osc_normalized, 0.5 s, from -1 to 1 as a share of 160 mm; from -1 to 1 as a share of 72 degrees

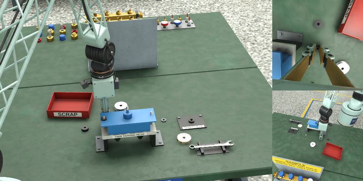R 235 -627 23, 0 0 -100, 79 -61 0, 15. Base. Camera -879 233 1137, 60 -56 -57, -69 -72 -3

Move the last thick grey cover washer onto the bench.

[0.001, -0.002, 0.058, 0.000, 0.000, 0.000, 0.74, 0.000, 0.000, 0.000]
